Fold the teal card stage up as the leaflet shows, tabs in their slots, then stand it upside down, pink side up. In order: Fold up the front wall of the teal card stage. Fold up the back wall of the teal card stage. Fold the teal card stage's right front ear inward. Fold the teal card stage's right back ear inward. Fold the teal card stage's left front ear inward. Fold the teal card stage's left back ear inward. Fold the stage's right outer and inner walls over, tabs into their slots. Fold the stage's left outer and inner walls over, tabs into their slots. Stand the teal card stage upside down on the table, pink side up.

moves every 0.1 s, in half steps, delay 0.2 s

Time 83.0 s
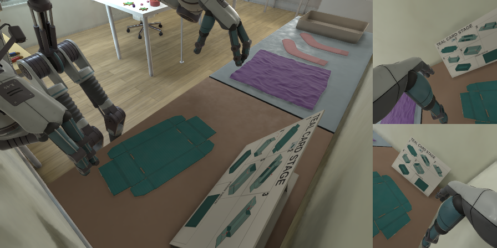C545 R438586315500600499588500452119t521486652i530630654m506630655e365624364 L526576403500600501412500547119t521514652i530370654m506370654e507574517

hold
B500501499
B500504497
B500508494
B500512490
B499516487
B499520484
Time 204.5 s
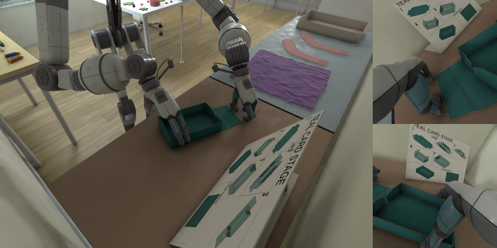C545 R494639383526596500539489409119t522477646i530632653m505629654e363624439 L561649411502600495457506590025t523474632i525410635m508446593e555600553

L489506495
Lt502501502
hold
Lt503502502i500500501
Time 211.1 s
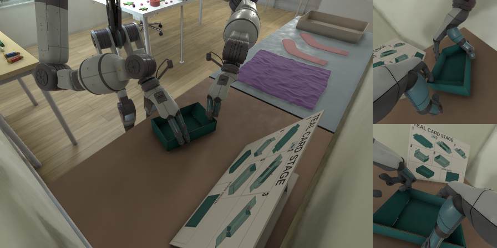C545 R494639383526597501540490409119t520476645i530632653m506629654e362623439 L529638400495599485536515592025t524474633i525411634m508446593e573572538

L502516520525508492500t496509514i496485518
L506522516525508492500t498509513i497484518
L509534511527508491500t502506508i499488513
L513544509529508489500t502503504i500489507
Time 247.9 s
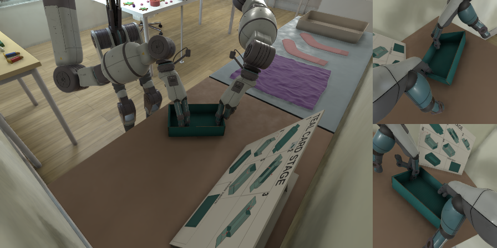C545 R495641407504600505528503404119t521467641i530648641m506649642e378628444 L545641407506599514562485577056t522490653i526382654m506445593e574565525

hold
Lm501489509
hold
Li497551494m500489510
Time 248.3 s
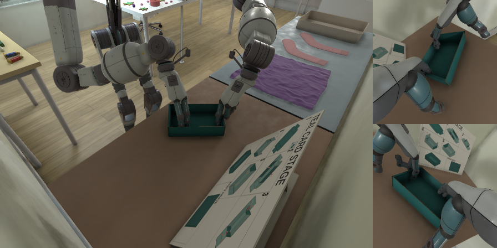C545 R495641407504600505528503404119t521467641i530648641m506649642e378628444 L545641407507599514563485576056t522490653i524382653m507445593e574565526

hold
hold
hold
hold
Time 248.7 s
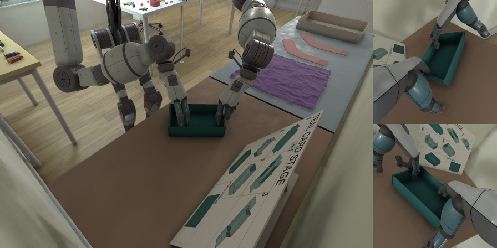C545 R495641407504600505528503404119t521467641i530648641m506649642e378628444 L545641406508599513563485576056t522490653i520382653m510445593e574565526

Lm498490509
hold
Lm497490509
hold
hold
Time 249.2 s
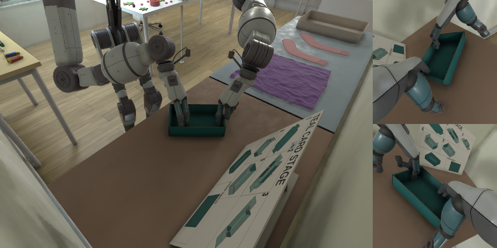C545 R495641407504600505528503404119t522467641i530648641m506649642e378628444 L545641406508599513563485576056t522490653i519382653m510445594e574565526

hold
hold
Lm498490508
hold
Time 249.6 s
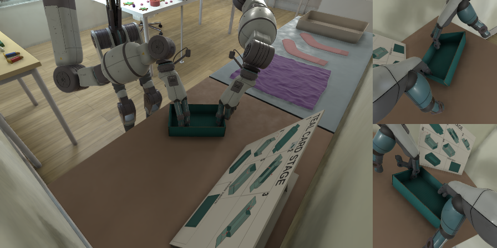C545 R495641407504600505528503404119t521467641i530648641m506649642e378628444 L545641406507599514563485577056t522490653i521382653m509445594e574565525

hold
hold
hold
Rm500500501
hold
Lm497491508
hold
Rm500500499
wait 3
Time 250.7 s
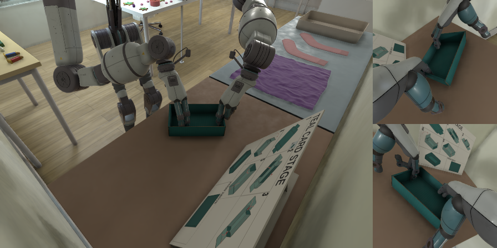C545 R495641407504600505528503404119t522468641i530648641m506648643e378628444 L546641406507599514562485577056t522490653i524382654m507445593e574565525

Rm500502499
hold
hold
Lm500491508
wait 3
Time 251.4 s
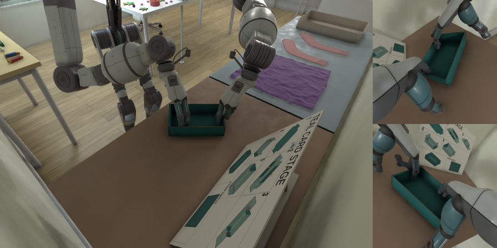C545 R495641407504600505528504404119t522468641i530648641m506648642e378628445 L545641407506599514562485577056t522490653i524383654m507445593e574565525

Lm499491508
Rm499502500
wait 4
Rm500501499
hold
hold
hold
R494502501 L503518506t500506500i496545497
R488502505 L503510506t500507500i495544497
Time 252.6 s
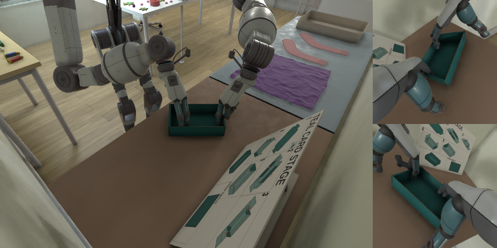C545 R495641407504600505529503404119t522468641i530648641m506648642e378628444 L545641407508599514563485576055t522490653i522383653m508446593e574565525

R483502508 L502500504
R483502510m500499500 L502494504
R485502509 L500490504i496545497
R487502507m500499501 L500492504
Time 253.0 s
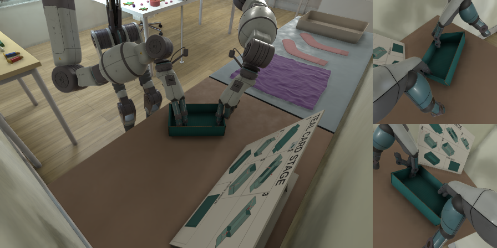C545 R492641408504600505528503404119t522468641i530648641m506650642e376628445 L545640407508598516563483576062t521496654i521381653m509445593e574564525

L496496502m498492508
L494504501
R500502500 L492510501
R500502500 L490512503m499492507
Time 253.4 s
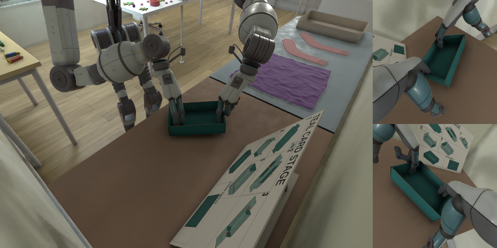C545 R490641410504600505528503404119t522467641i530648641m506649643e373628446 L545637407509598516563482576062t521497653i520383653m508446594e575562525

hold
Li498543498
hold
hold
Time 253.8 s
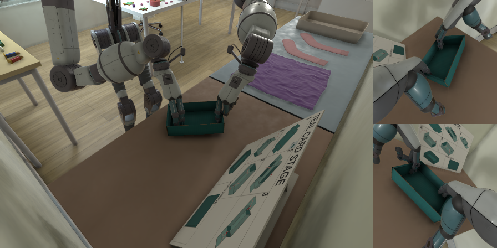C545 R490641410504600505528504404119t522467641i530648641m506649643e373628446 L543637407509598516562482576062t521497653i519383653m509446594e574562525

Lm498492506
Li500543497
R500500500
R498500502
Li500543497
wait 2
